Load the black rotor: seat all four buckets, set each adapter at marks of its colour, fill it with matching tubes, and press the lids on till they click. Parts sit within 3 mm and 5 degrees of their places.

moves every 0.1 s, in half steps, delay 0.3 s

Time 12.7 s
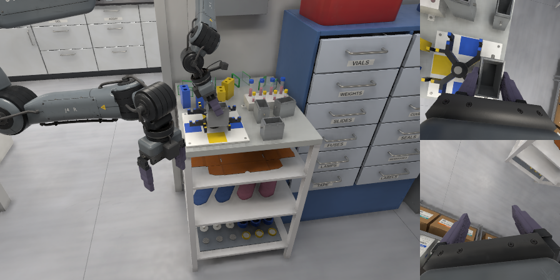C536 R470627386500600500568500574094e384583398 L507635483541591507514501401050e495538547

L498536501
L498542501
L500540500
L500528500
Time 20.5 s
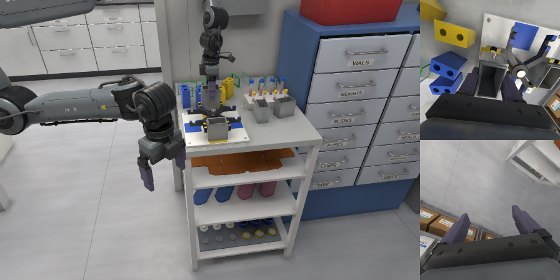C536 R470627386500600500568500574094e384583398 L500639525498600500514500401050e490505562

L498540501
L501538502
L502528499
L502518499
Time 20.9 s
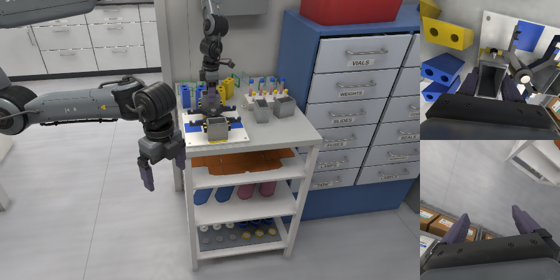C536 R470627386500600500568500574094e384583398 L500646525498600500514500401050e491511561

hold
hold
L500502500500500500512
hold
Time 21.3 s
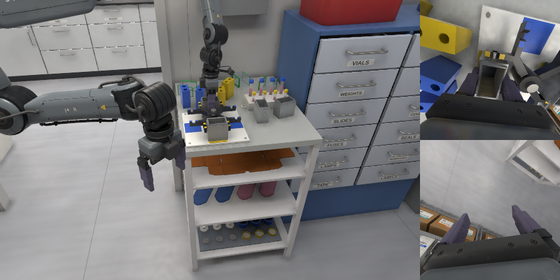C536 R470627386500600500568500574094e384583398 L500653525498600500514500401050e491517560

hold
L500500500500500500500
hold
hold
L500496500
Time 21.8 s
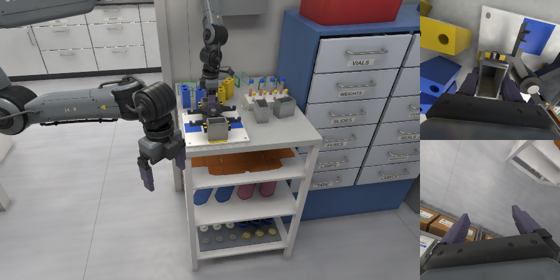C536 R470627386500600500568500574094e384583398 L500653525499600500514500401050e491517560

L500482500
L500464500
L500448500
L506442500
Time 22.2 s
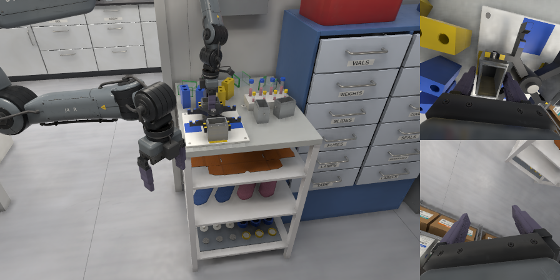C536 R470627386500600500568500574094e384583398 L500652525499600500514500401062e491517560

L523462502500498497500
L545488501502496493500
L576498503501494489500
L603500504503492485500
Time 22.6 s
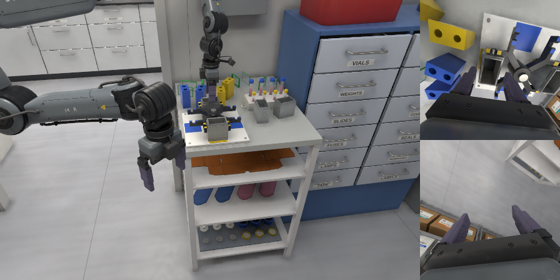C536 R470627386500600500568500574094e384583398 L501641525499600500514500401062e490507562

L619500507504490483500
L622500504504490480500
L622500504504490480500
L620500505506490482500
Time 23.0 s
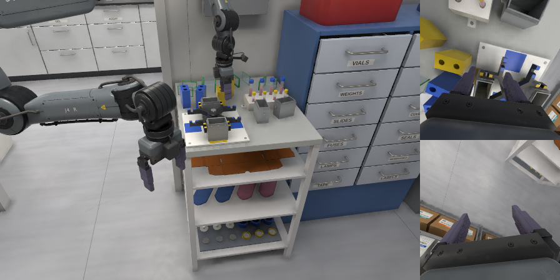C536 R470627386500600500568500574094e384583398 L520641526509600502520500402062e491508561

L621500507506490482500
L620500508506490482500
L619500507507490481500e520546462
L617498505507490481500
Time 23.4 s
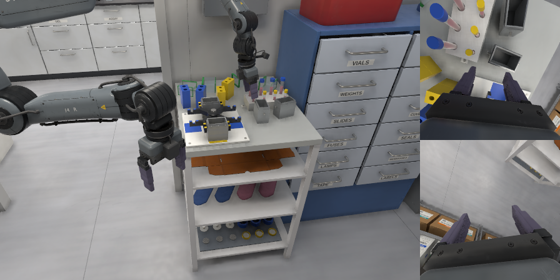C536 R470627386500600500568500574094e384583398 L547641527522597507528500404062e493517558

L606498504506492482500
L583504505505494488500
L549514503504496492500
L521522500
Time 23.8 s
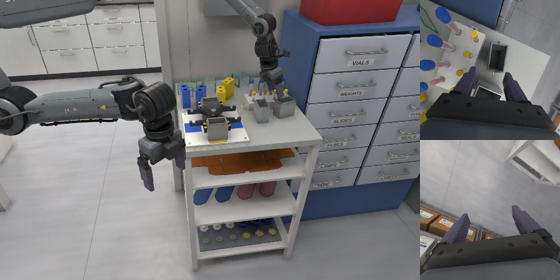C536 R470627386500600500568500574094e384583398 L573641529534593513535500406062e497528549

L506518500
hold
hold
hold
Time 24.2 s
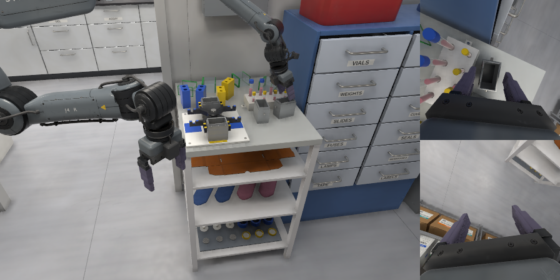C536 R470627386500600500568500574094e384583398 L583644530538591516537500407062e500535541

L500510500
L500520500
L499534498
L499542498
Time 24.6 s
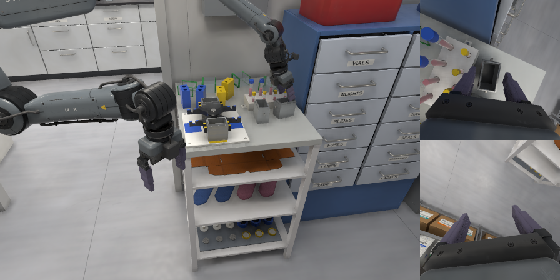C536 R470627386500600500568500574094e384583398 L583644530538591516537500407062e500536541

L499536498
L498524501502500499460
L501510502502500499460
L500504500500500500460
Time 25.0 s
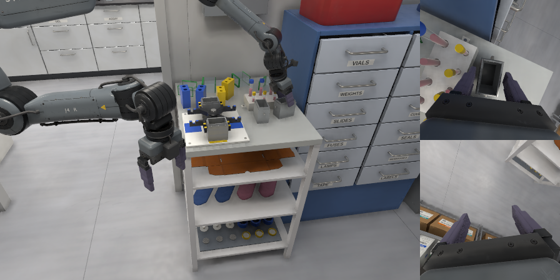C536 R470627386500600500568500574094e384583398 L583652529538591515537500407062e500541537

L500500500500500500460
L498500501500500500490
L500500500500500500490
L500496500500500500490
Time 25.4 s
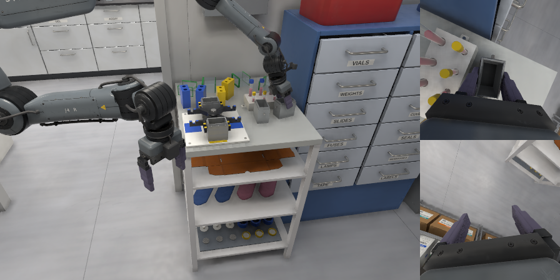C536 R470627386500600500568500574094e384583398 L583654529539591516537500407050e500543534

L500478500
L501454502
L498426501499496498500
L485408495500490500500
L457412484500470500500
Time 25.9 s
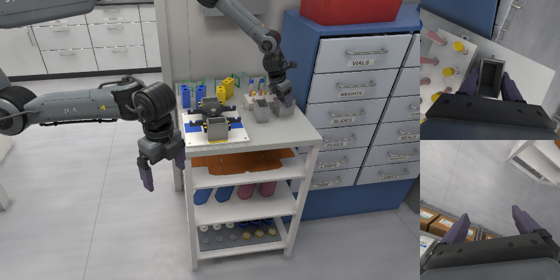C536 R470627386500600500568500574094e384583398 L582651529538591516537501407050e500542536

L427430473500450500500
L403462467501436502500
L395486463501430502500
L390498460500428500500
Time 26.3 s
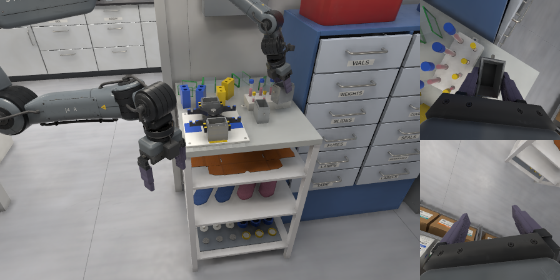C536 R470627386500600500568500574094e384583398 L576633527536591522552500415050e499530546

L394500462500430500500
L412500467501442502500e512518468
L431500472501454502500e521492469
L442498475500460500500e527474470
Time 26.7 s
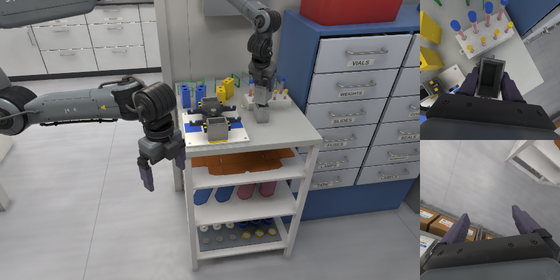C536 R470627386500600500568500574094e384583398 L552630519520591537588500452050e499530545

L441498477500460500500e525470471
L428498474501454502500e524472466
L426502471501452502500e521478466
L450514482501468502500e513490476
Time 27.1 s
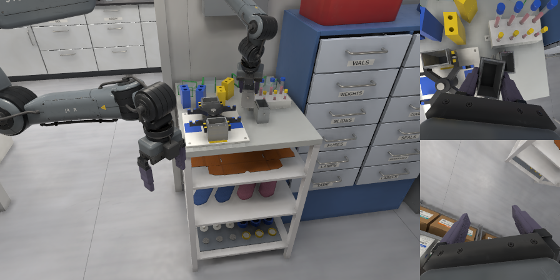C536 R470627386500600500568500574094e384583398 L537630513506591541599500485050e503530539

L478524493501486502500e509500479
L495516497e505500488
L500502497500498500500
hold
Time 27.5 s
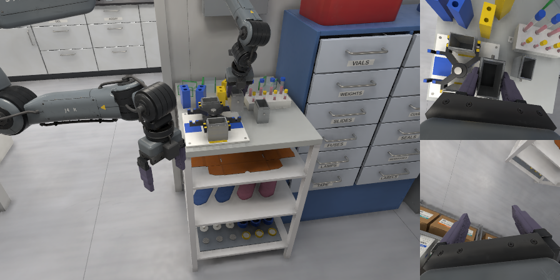C536 R470627386500600500568500574094e384583398 L524632509494591542599501513050e507525533

L500498500
L500500500
L497504500
L497510500e502498496
L500518500498500501500e505498488
